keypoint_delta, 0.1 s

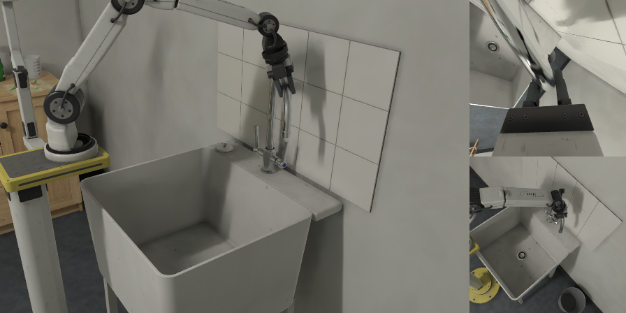R 153 372 1191, 35 94 5, 93 -34 -13, 23. Camera 1004, 1 43 90, 100 -3 0

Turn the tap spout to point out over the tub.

R494499500505499500496502498
